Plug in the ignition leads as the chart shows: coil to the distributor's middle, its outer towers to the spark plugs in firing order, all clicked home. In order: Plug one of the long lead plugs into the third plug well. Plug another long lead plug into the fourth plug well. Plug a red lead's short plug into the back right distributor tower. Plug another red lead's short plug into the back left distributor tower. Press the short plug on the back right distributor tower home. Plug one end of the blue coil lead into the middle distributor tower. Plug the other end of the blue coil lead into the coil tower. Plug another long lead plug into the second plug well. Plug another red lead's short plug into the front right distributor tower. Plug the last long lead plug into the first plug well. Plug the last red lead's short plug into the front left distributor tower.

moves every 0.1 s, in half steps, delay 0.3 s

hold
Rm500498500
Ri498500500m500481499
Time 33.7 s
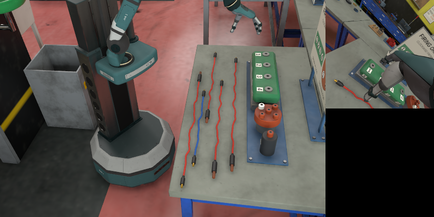C541 R580698605500600500598500482096t515488623i521606624m504606625e464639621

Ri496500500m500456485
Ri495500500m501445462
Rm502458456
Ri498500500m502482468
hold
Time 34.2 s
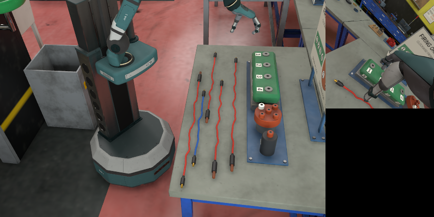C541 R580698605500600500598500482086t515488623i518605624m504573618e464639621

Rm501499493
Rt500501500i499499500
R499500484497498498500t500505502i500495502m500499497
R499500462490496493500t500521504i500480504m500500497
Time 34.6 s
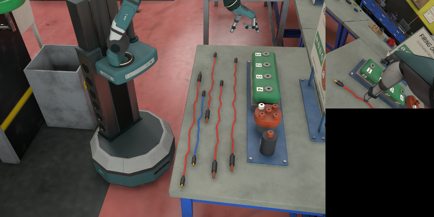C541 R580698605500600500598500482072t515488623i516605624m506544578e464639621

R496500435483494490500t500508501i500492501m500500499
R495500414477492488500t500504500i500496500
R495500396471490486500t500503497i500496493
R494500391468490486500t500507493i500492491
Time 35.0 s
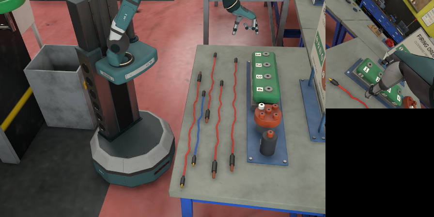C541 R580698600503600496599496484054t515499626i515593627m507543574e463639620

R494500391467492488500t500510489i500488484
R494502395468492489500t501512484i501489486
R496502409472494491500t501512487i501490491
R496502432478496493500t501511492i501495497
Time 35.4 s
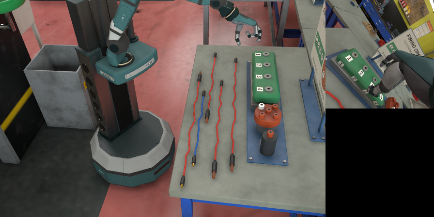C541 R580698578514596476599484493043t515506622i516585619m507543574e461638617

R497500458485498496500t500507497i501496498m500500499
Ri500497500m500500501
Rt500505498i501492498m500500499
R498500499t501513496i502486495m500500497
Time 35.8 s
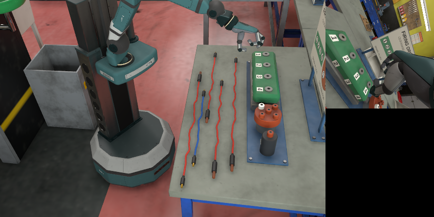C541 R580699561520589459598478501023t517520607i517574608m507543574e461639613

Rt500500499i500497499m499500500
Rt500496501i499506502m500500502
R497502498m500500502
R484512488499502502500
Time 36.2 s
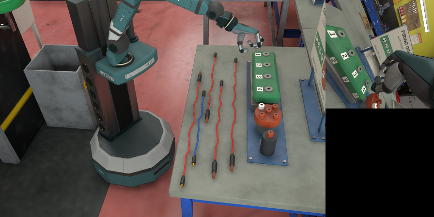C541 R579698560520589458598478501009t517529604i518563604m507543572e461639612

R467524478496502505500t500499501
R446538465495504506500
R434548455496506509500
R429552452496506509500
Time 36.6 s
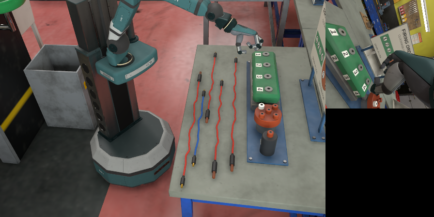C541 R577700558519588457598479500019t517523606i517571607m506543574e460639612

R427552450494506511500
R424554448494506511500
R425554446494508511500
R425554446496508509500
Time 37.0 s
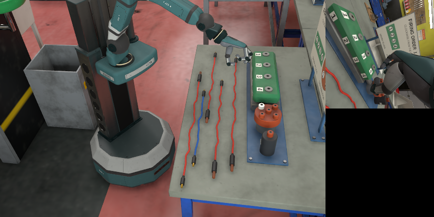C541 R563710549513588454599484497019t517523607i517571607m506543574e456637611

R425554446497508510500
R425554446497508510500
R427554448497508510500
R431554448497508510500
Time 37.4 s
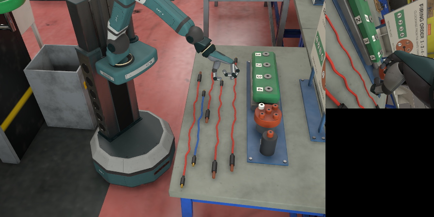C541 R548722539504586450599491493019t517523607i517571607m506543574e453637609

R442554451498508509500
R463548460499506504500
R482536471499504502500
R492520484
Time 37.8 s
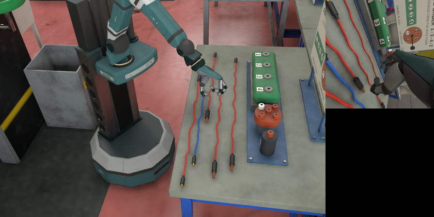C541 R533733528495586448599498487019t517523607i517571607m506543574e452637605

hold
R498500499500500500500
hold
R499500494
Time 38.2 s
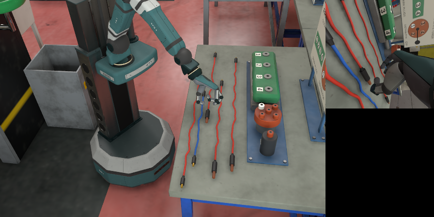C541 R530739523492585448599500484019t517523607i517571607m506543574e454639601

R500498477499502502500
R500496453497504500500
R501496428497506500500
R502496411496508502500
R502494401494508501500
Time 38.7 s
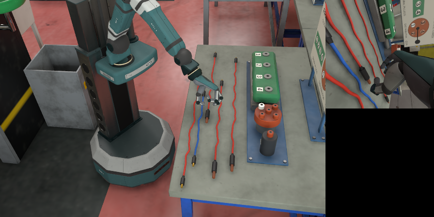C541 R529739520491585448599500483019t517523607i517571607m506543574e455641598

R501492398494506501500
R500492400493506502500
R501492398493506502500
R501492398494506501500
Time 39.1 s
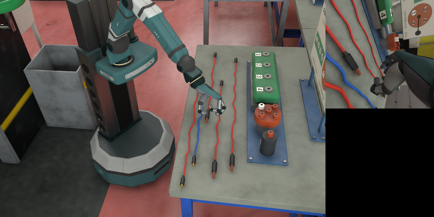C541 R530738504488584446598500479019t517523607i517571607m506543574e458645591

R500494397493506502500
R500494397492504501500
R501496398492504501500
R500500403494504501500
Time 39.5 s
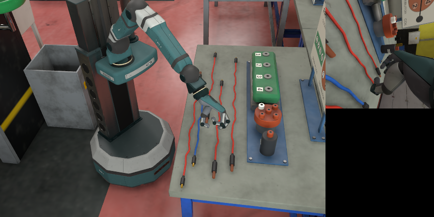C541 R530737483484581444597501474019t517523607i517571607m506543574e462654580

R498508413494504501500
R494518438
R493524462497502500500
R496516485
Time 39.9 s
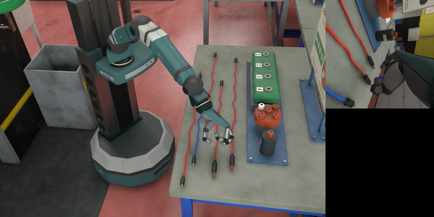C541 R530736462481579442596502471019t517523607i517571607m506543574e465668569

hold
hold
hold
R498522496
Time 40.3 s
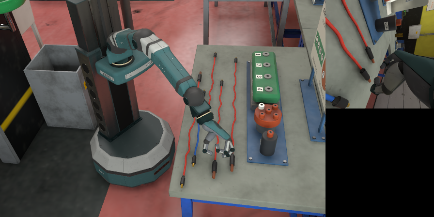C541 R529740452479578441595502469019t517523607i517571607m506543574e466677563

R494544491
R494554485497500500500
R492548484
R492538484500502500500
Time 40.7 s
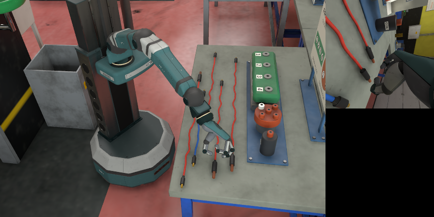C541 R529741452479578441595502469019t517523607i517571607m506543574e466678563

R495526484500502500500
R497514490
hold
hold
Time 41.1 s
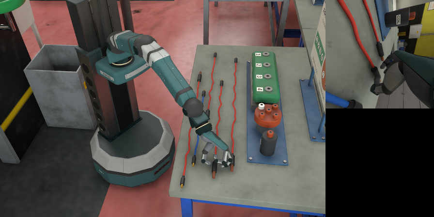C541 R527751449479577440595502468019t517523607i517571607m506543574e467684560

Rt501505500i501495501
hold
Ri500495500
Ri500494500
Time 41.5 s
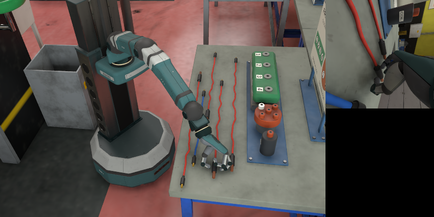C541 R527753448478577440595502468018t517524607i517570608m506543574e467686559

Rt500501500i501495500
Rt500502500i501495500
Rt500503500i501494500
Rt500504500i500495500
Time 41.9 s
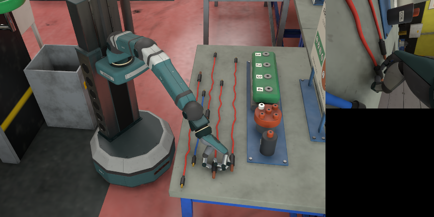C541 R527753448478577440595502468011t518528607i518564608m506543574e467686559

Rt500503498i500496498
Rt501512494i502489492m500500498
Rt502519489i504482487m500500497
Rt502520489i505480486m500500497
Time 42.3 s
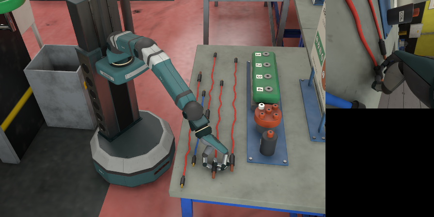C541 R527753448478577440595502468007t518530607i518560609m506543574e467686559

Rt502522488i505478485m500500497
Rm500500497
Rm500500497
Rm500500497
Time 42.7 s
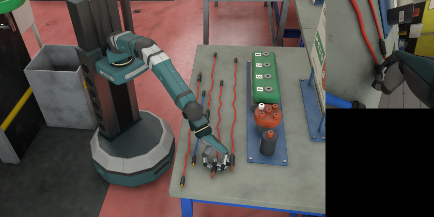C541 R527753448478577440595502468005t519531606i518560608m506543571e467686559

hold
R500496500i505477484m500500497
R502478507
R506458519501500498500
R509446544506502495500m500501498
R511448566513504492500
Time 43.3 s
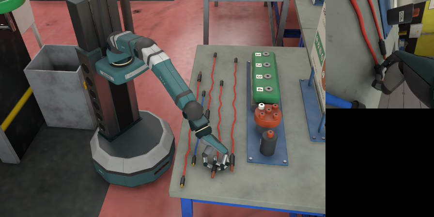C541 R527753448478577440595502468005t519532607i518560609m507543566e467686559

R511458586520508490500
R512468597524512488500
R515474604524514488500
R514476605526514489500
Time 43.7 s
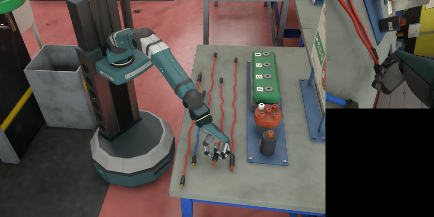C541 R529743456480580444594500467005t519532607i518560609m507544564e466674564

R515476606526514489500
R518476603524514488500
R523474602525516486500
R529472602525518484500
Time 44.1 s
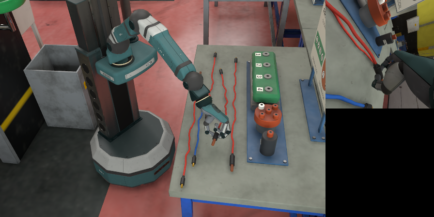C541 R532738478484590459591498459005t519532607i518560609m507544563e464659575

R534472595523520480500
R538472589521522476500
R541472578519522474500
R544472568516522472500
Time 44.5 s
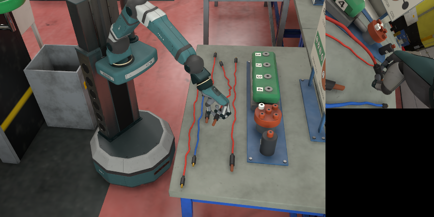C541 R536733500490597476585496448005t519532607i518560609m507544563e461649587

R545474556514520471500
R544476548513520470500
R546478539511518468500
R545478534511518468500
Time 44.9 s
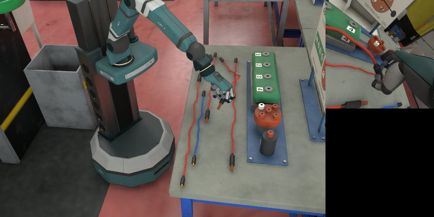C541 R545727517506599489575489434005t519532607i518560609m507544563e459644595

R546480532511516468500
R544480531512516467500
R546480532512514467500
R546480535514512468500
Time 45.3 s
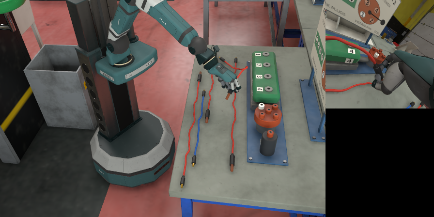C541 R554722525527596495561480424005t519532607i518560609m507544563e459642600

R550480537517512468500
R553480542517510468500
R562480551518506469500t500521487i505477482m500501499
R569482562519502472500
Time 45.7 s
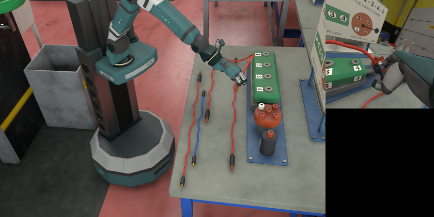C541 R565717532548588500547474416005t519532607i518560609m507544563e460641602

R573486570514496481500
R572492571513492490500
R566500559514496491500
R556506542518500486500
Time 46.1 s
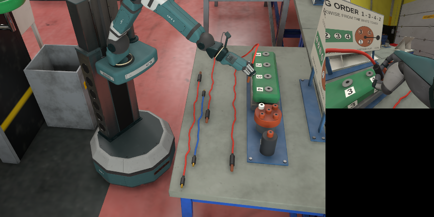C541 R578713542566574508537477410006t518532607i518560609m507545563e463642604

R540508523519506484500
R528510509518508483500
R520510500516508485500
R520510497516508485500
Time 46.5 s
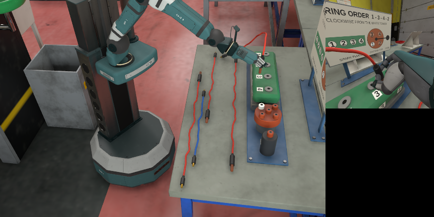C541 R592712554572567518538483409006t517532607i518560609m507545562e470646605

R520510497518508486500
R520510497516508485500
R517510498515506486500
R513508500513506490500
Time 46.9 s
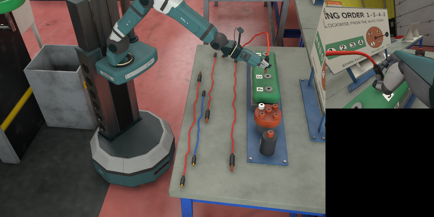C541 R597714555580556521532491406006t517532607i518560609m507545562e474649604

R506504499
hold
hold
R500500500
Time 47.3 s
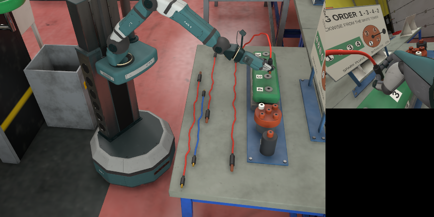C541 R601716555586546523526500403006t517532607i518560609m507545562e477652603

hold
hold
hold
hold
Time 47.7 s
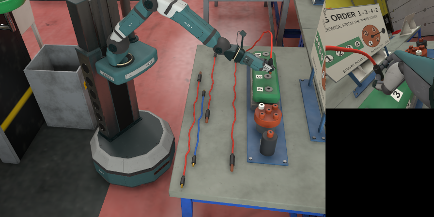C541 R601716555586546523526500403006t517532607i518560609m507545562e477652603

hold
Rt502520489
hold
hold
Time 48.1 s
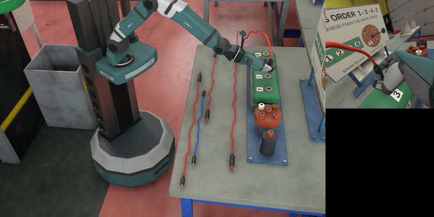C541 R601716555586546523526500403006t517532607i518560609m507545562e477652603

hold
hold
hold
R499502502504500505500
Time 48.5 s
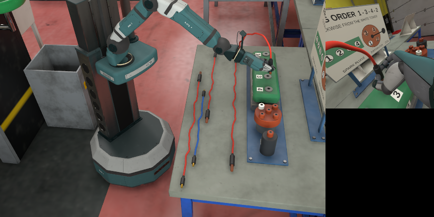C541 R601716555586546523526500403006t517532607i518560609m507545562e477652603

R497506500506500509500
R496506502506500512500
R496508502505500514500
R499510502504500511500
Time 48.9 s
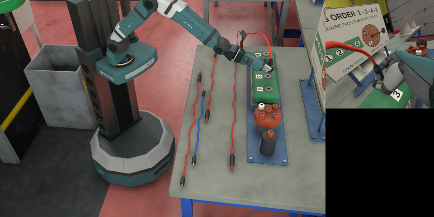C541 R601716555585546523526501403006t517532607i518560609m507545562e477652603

R500514500502500507500
R500514500
R498512499
hold
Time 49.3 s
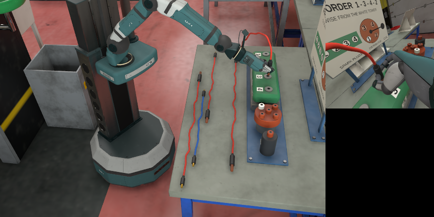C541 R601718556581552525526506404006t517532607i518560609m507545562e477652603

hold
hold
hold
R500502500
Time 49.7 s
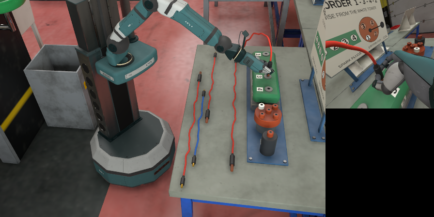C541 R600719555581553525526507404006t518532607i519560609m507545562e478652603

R500494500
R500496500
R500500497
R500510497
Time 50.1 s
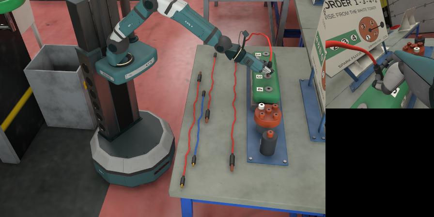C541 R600719555581553525526507404006t518532607i519560609m507545562e478652603

R500512500
hold
R500502500
hold
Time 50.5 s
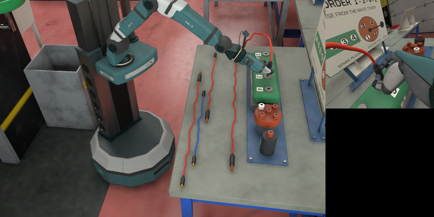C541 R600719555581553525526507404006t518532607i518560609m507545562e478652603

hold
hold
hold
R499506502
